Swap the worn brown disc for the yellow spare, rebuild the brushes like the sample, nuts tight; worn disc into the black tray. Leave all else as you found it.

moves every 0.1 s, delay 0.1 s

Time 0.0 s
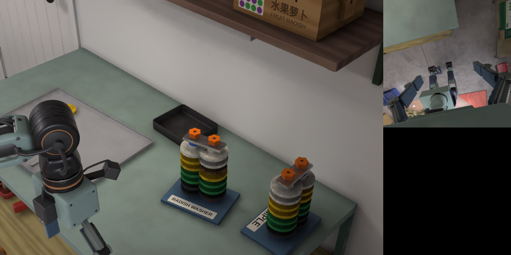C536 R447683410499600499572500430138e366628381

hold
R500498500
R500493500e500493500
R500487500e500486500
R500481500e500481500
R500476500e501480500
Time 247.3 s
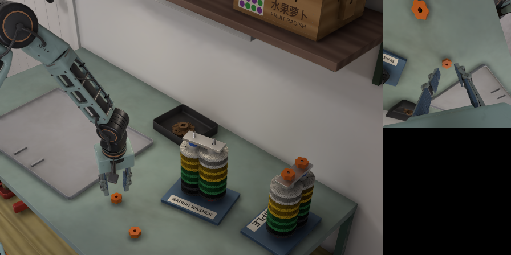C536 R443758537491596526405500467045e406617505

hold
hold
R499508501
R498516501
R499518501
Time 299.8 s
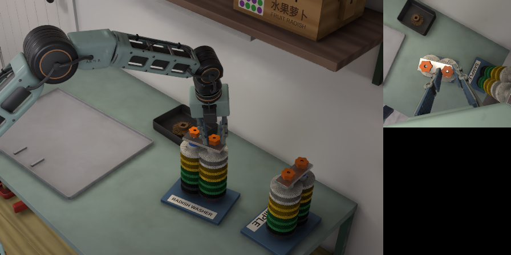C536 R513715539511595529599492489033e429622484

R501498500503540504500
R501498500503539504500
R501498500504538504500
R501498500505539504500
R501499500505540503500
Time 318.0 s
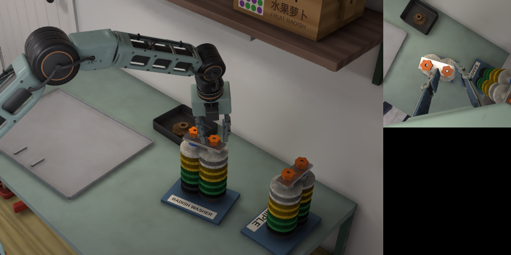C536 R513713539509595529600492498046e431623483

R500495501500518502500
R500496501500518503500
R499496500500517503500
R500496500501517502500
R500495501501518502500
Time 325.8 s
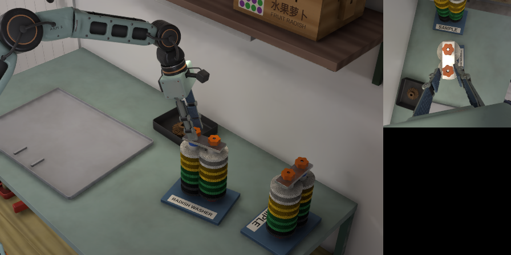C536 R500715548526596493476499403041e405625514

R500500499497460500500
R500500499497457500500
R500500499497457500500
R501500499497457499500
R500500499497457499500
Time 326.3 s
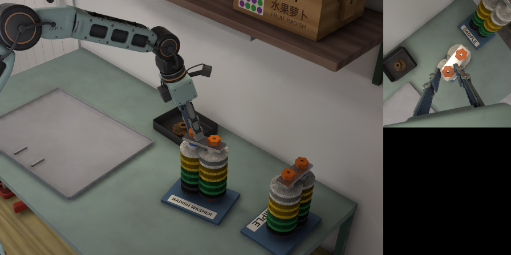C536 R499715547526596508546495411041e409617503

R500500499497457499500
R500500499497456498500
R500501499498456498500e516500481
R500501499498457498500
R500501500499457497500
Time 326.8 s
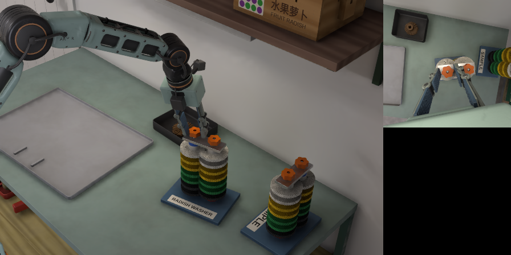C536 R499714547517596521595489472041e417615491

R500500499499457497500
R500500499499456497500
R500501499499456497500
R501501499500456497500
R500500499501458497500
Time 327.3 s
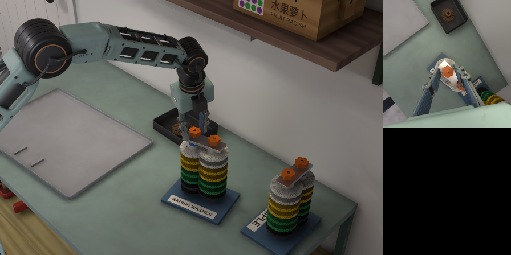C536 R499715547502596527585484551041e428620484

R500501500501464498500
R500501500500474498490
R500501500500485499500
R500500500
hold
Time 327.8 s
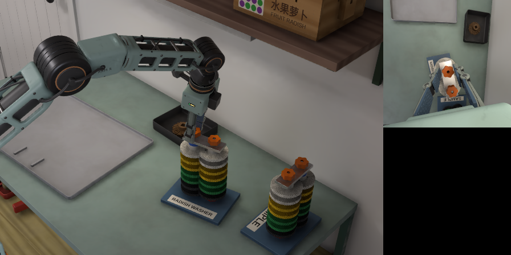C536 R500715546490596525544481588037e435628482

R500500499500502500500
R500500499500509501500
R500500500499518502500
R500500500499528503500
R500500500499535504500
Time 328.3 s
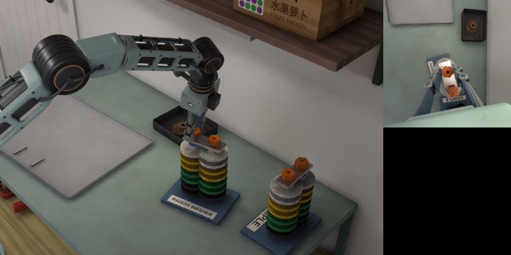C536 R500715547492596527555482582034e434627482

R500500500499538505500
R500499500499537505500
R500499500500537505500e483488511
R500499500500537504500
R500499500501538504500
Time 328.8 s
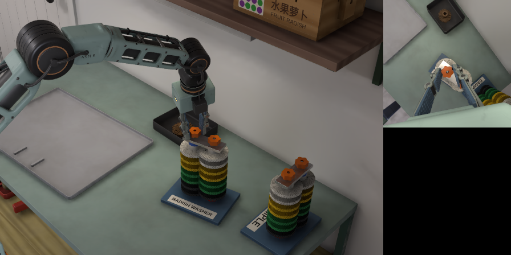C536 R500715547503596528595488529033e427619485

R500499500501538505500
R500498500502538505500
R500499500502537504500
R500499500502537504500
R500499500503538504500
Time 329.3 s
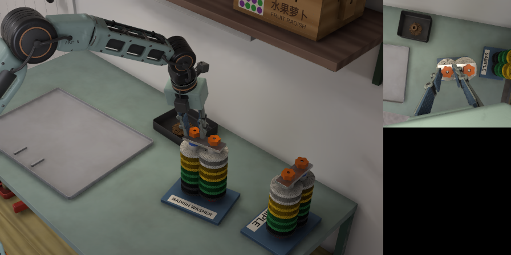C536 R500715547514596524592496461033e418615491

R500499500503538504500
R500499500503537503500
R500499500504537503500
R499499500505538503500
R499499500505537503500
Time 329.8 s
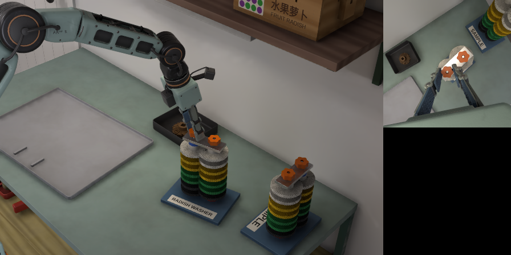C536 R500715547523596515544503410033e411615500

R499499500505538502500
R499499500505537502500
R498499501505537502500
R498499501506538501500
R498499501506538500500
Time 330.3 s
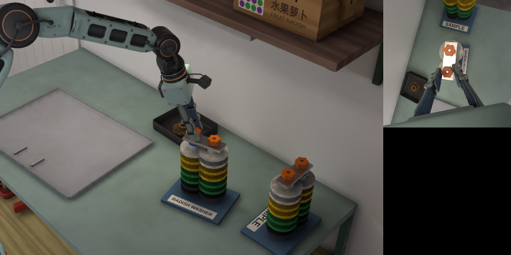C536 R500715547527596503476510404033e405620509

R498499502506538500500
R498500502506536499500
R498500502506530499500e494512513
R498500503505522499507
R498500503503512499500
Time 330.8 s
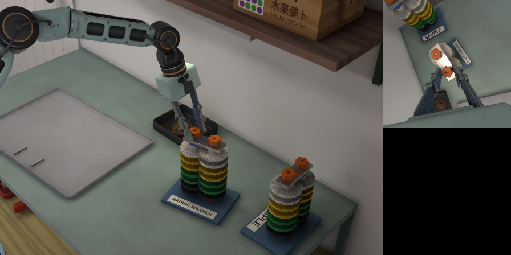C536 R500715546526596493422517440034e402627518

R499500501501504499500
hold
hold
hold
R500500500499490500500
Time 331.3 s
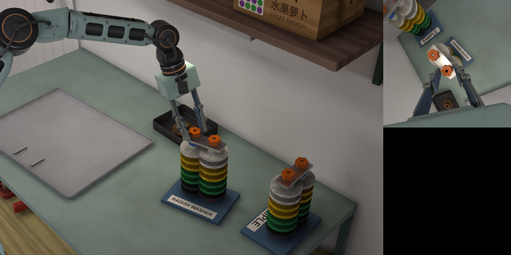C536 R499715547526596492416519450041e402629519

R501500499498479501500
R501500498496467501500
R501500499495460500500
R501500500495456500500
R501499500495455500500
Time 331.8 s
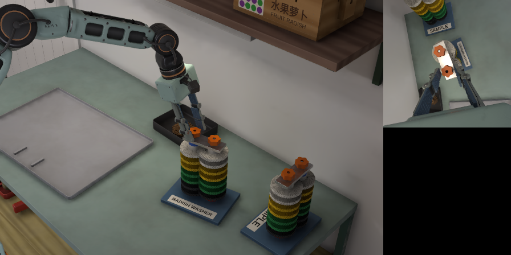C536 R499715547528596499445515418041e403623514

R501500499495456499500
R500500500495456498500
R501500500495455498500
R501500500495456498500
R501500499496456497500
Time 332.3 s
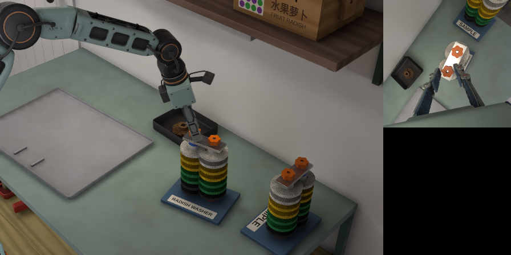C536 R500715547524596513526506404041e409616502

R500500500496456497500
R500500500496456496500
R500501500497455496500
R499501500497456496500
R500500499497456496500e515507488
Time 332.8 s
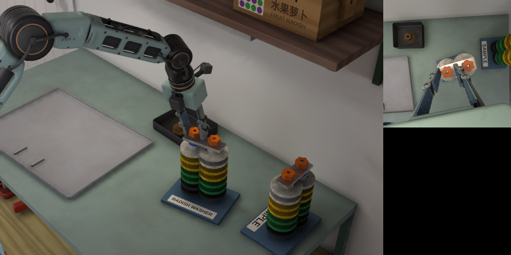C536 R500715547515596523589497454041e418615491

R500500500498455495500
R500501500499456495500
R500501499499456495500
R500501499500456495500
R500501500500456495500
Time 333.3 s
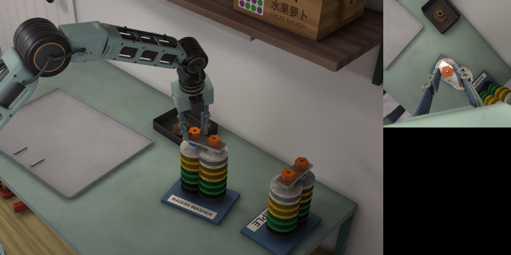C536 R500714547502596527593488535041e427620485

R500500500501457495500
R500500500501464496500
R500500499501473497490
R500501499501486499500
R500500500500496500500
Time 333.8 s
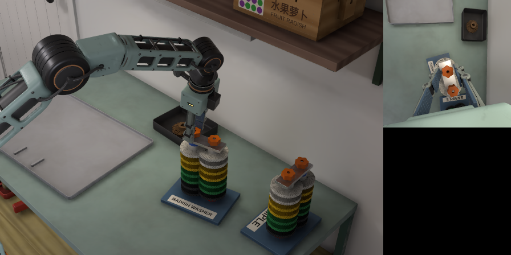C536 R500714546491596526547481586040e435627482

hold
R499501500500501500500
R499501500500508501500
R499500500499518502500
R499500500499528503500
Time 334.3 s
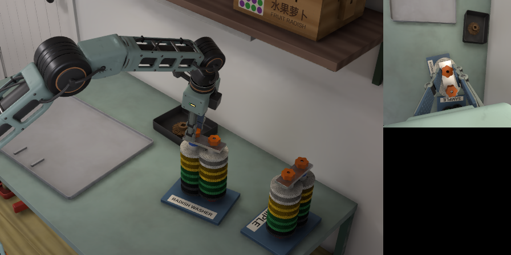C536 R500714546491596526548481586033e435628482

R499500500499534504500
R499500501499537505500
R499500501500538505500
R500499501500538505500
R500499501500537505500
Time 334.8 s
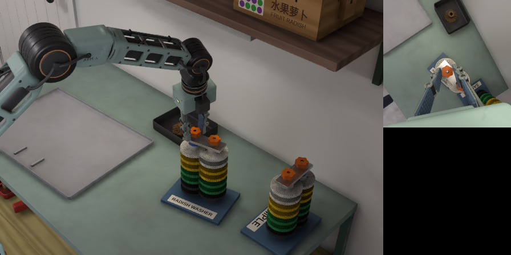C536 R500715547502596528590486541033e428620483

R500499501501537505500e485492513
R500499501502537505500
R500499501502538505500
R501499501502538505500
R501499500503537504500
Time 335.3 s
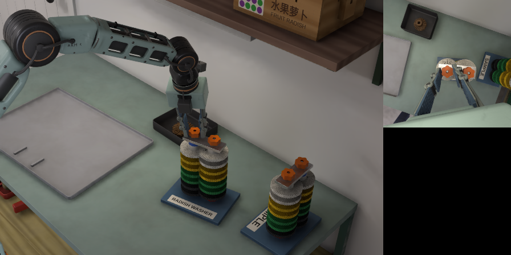C536 R500715547513596525596494473033e420616489

R501499500503537503500
R501499500503538504500
R500499500504538504500
R500499500504538503500
R500499500504538502500
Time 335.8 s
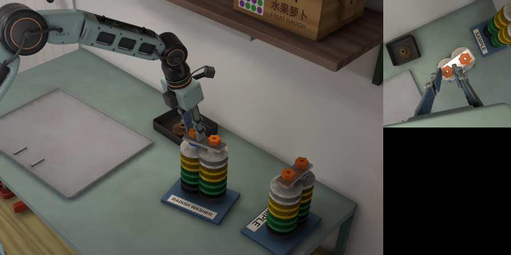C536 R500715547521596517556502417033e413615497

R500499501505537502500
R500499501506538502500
R500499501506538502500
R499499501506537501500
R499499501506537500500e490511519
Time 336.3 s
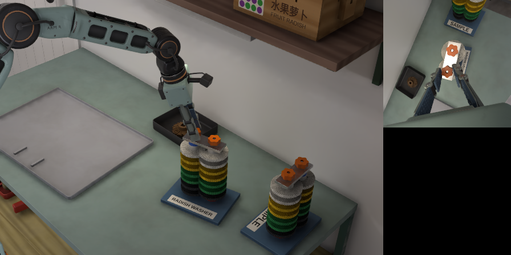C536 R500715547527596506489509401033e406619507

R499500501506537500500
R499500501506537500500
R499500502506537499500
R499500502505530499500
R499500502505523499510
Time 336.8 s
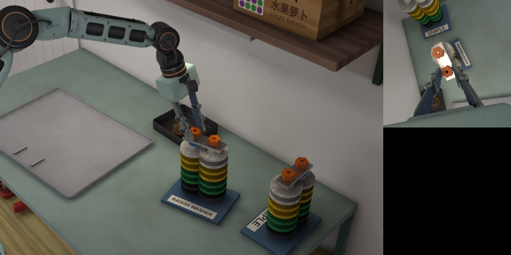C536 R500715546527596494428515432034e403626517

R499500502504512499507
R499500502502504499500
hold
hold
hold
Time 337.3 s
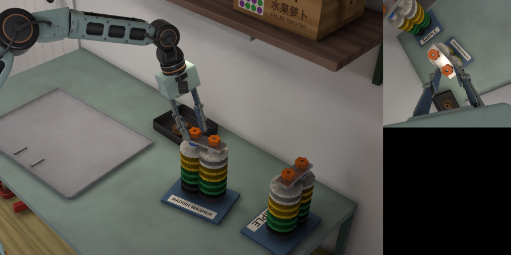C536 R499714547526596492415519450041e402628519

hold
R500501499499490500500
R501501499497478500500
R501500499496468500500
R501499500495460500500
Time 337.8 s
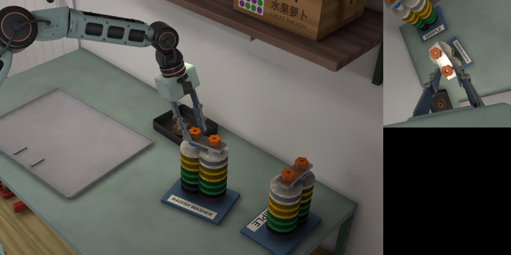C536 R499715547527596495428517433041e402626517

R501499499495456500500
R501500499495455500500
R501500500495456499500
R500500500494456499500
R500500500495456498500
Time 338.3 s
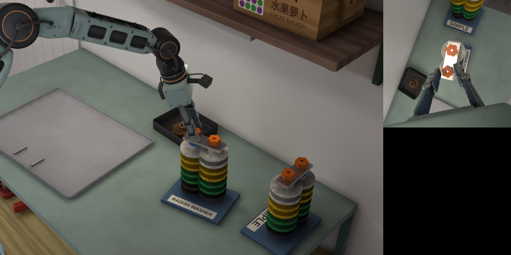C536 R500715547526596509501509400041e406618506

R501501499495456498500e513495481
R500500499496456497500
R500500501496456497500
R500500500496455497500
R500501500496455496500
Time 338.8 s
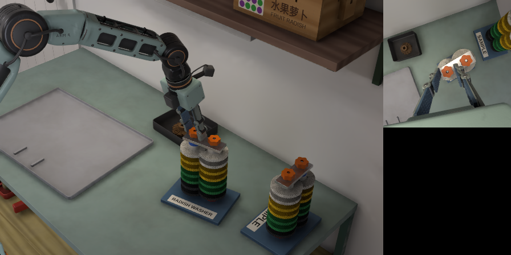C536 R500714547519596520574500433041e414615495

R500501500497456496500
R500500500498456496500
R500500499499455495500
R500501499499455495500
R500501499499456495500
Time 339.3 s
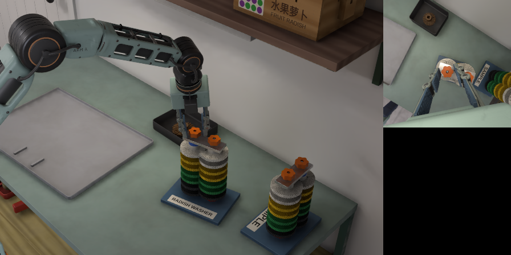C536 R500714547506596527599490511041e424618486

R500501500499456495500e516513494
R500500500500455495500
R500500500501456495500
R500501499501464496500
R500501499501474497490
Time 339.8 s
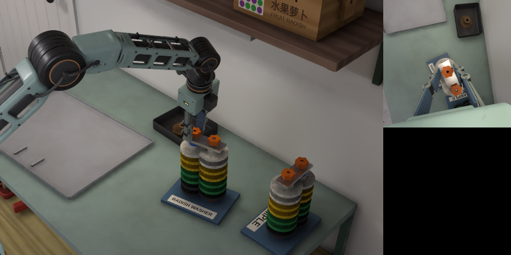C536 R500714546493596526559483579041e433625482

R500500500501485498500
hold
hold
R500501499500502500500
R500501500500509501500
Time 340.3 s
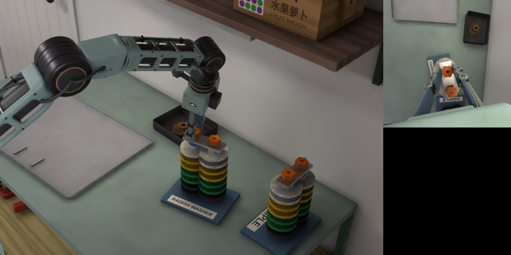C536 R500714546490596526544481588033e436628482

R500501500499518502500
R500501500499528503500
R500500500499534504500
R500500500499537505500
R500500500500538505500
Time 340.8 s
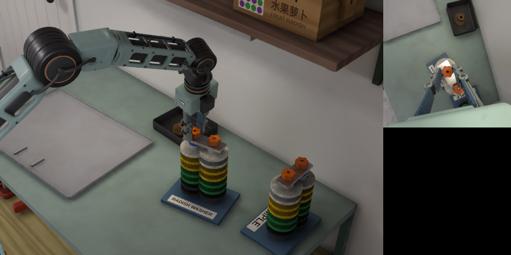C536 R500715547498596528579484560033e431623482

R500500500500537505500
R500499500500538505500
R500499500501538505500
R500499500501537505500
R500499500502537505500
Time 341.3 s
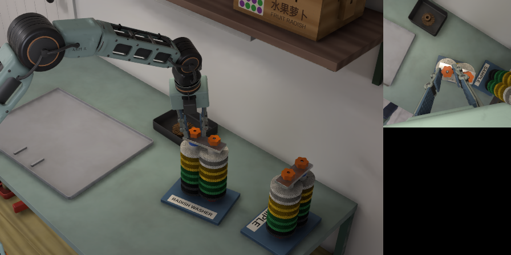C536 R500715547510596526599492494033e423617486

R501499500502538504500e484496516
R500498500503537504500
R501498500503537504500
R501498500503537504500
R501498500504538503500
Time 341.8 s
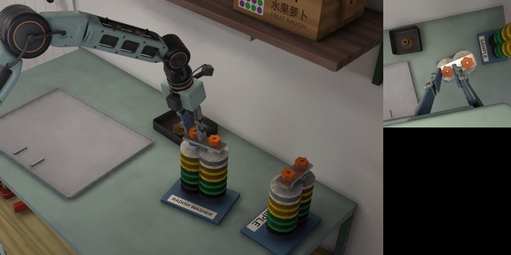C536 R500715547519596520572500431033e415615494

R500498500504538503500
R500498500504538502500
R500498501505537502500
R500498501506537502500
R500499501506537502500
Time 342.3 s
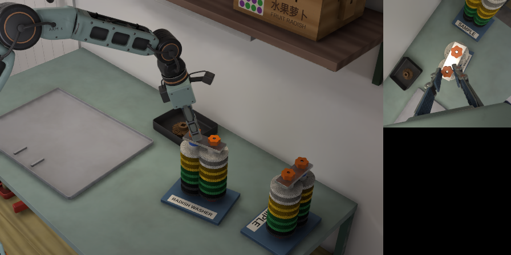C536 R500715547526596509510507401033e408617503

R499499501505537501500
R499499501505537500500
R499499501506538500500
R499499501507538500500
R499499502506536499500e493514517
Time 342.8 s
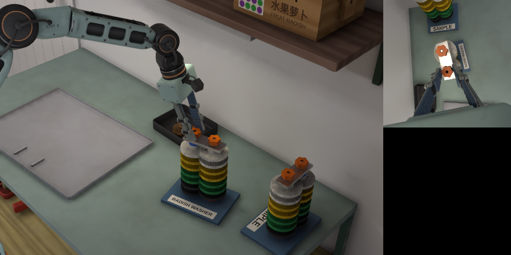C536 R500715546527596497444514418033e404623513

R498500502505531499500
R498500502504522498507
R499500502503512499500
R499500501502504499500
hold
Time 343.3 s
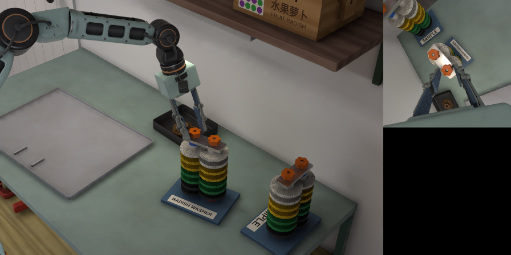C536 R499714547526596491416518450041e402629519

hold
hold
hold
hold
R500500500499490501500
R501500499497478501500
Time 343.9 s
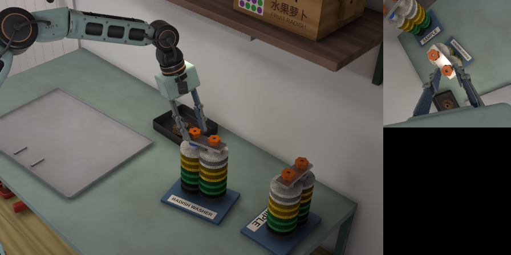C536 R499715547526596492416519449041e402628519

R501500498496467500500
R501500500495460500500
R501500500495457500500
R501500500495456500500
R500500499495456499500
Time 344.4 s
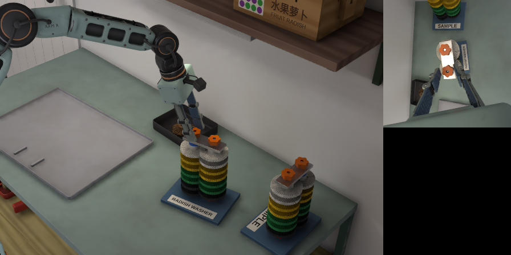C536 R500715547527596504468512406041e404621511

R500500499495456498500
R501500500495456498500
R501500500495456498500
R500500500495456498500
R500500500496455497500
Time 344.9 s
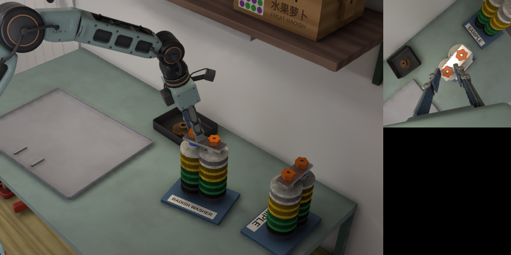C536 R500715547522596516548503412041e411615499

R500500500497455496500e515500483
R500500500497456496500
R500501500497455496500
R500501499497455496500
R500501499498456495500
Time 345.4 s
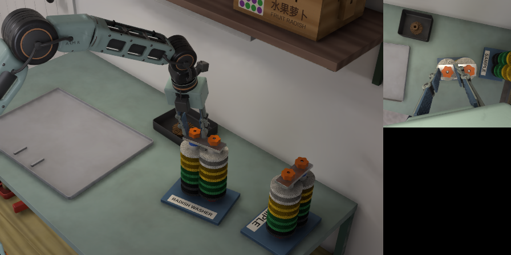C536 R500715547511596525597494477041e420616490

R499500500499455495500
R500500500499456495500
R501501499500455495500
R500501499501456495500
R500500499501457495500
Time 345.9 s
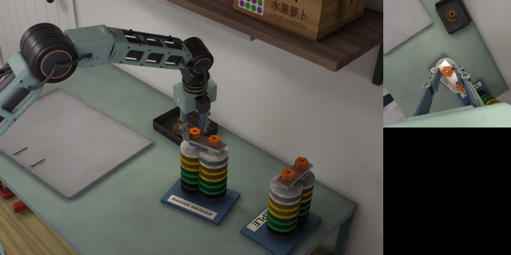C536 R500715547498596527582486556041e429621483

R500500500501463496500
R500501500501473497490
R500501500501485498500
hold
hold
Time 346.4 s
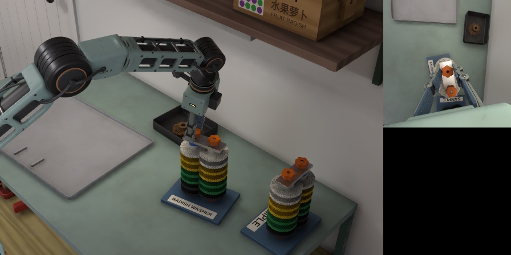C536 R500714546490596526543481588034e436628481

R500500500500502500500
R500500500499509501500
R500500500499518502500
R500500500499528503500
R500500500499534504500
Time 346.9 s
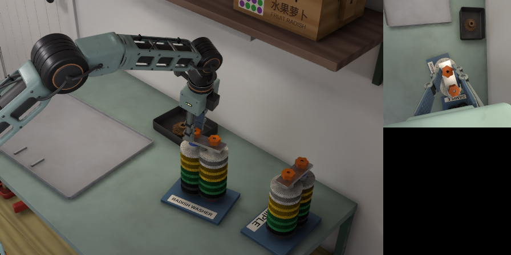C536 R500715547493596527559482579033e434626481

R500500500499537505500
R500499500500537505500e484488510
R500499500500538505500
R500499500500538505500
R500499500501538505500
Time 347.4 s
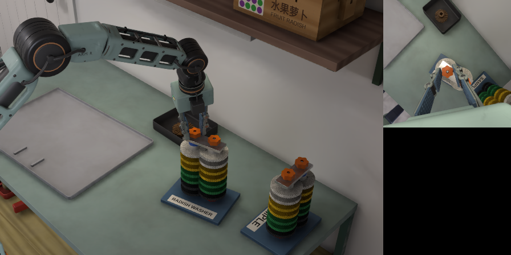C536 R500715547505596527597489522033e426619485

R500499500501537505500
R500498500502537505500
R500498500502538505500
R501498500503538504500
R501498500503538504500
